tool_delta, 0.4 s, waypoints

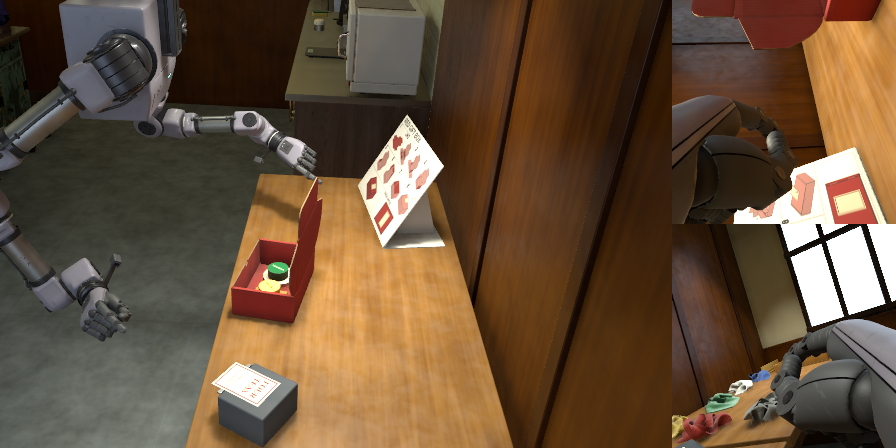R -366 838 1034, 85 36 -38, -18 -49 -86, 0, tips 32 78 94, 26 110 122, 5 40 64, -11 37 58, -27 36 54. L -19 815 1771, 82 57 11, -26 21 94, 0, tips 33 -78 94, 26 -110 121, 5 -40 64, -11 -37 59, -27 -36 55. Base. Camera 1763, 2 49 87, 100 -5 0

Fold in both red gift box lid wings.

R500500500500500500500t501499501i500500500m500499500r500500500l500500500 L500500500500500500500t500500500i500500500m500501500r500500500l500500500 B492517390
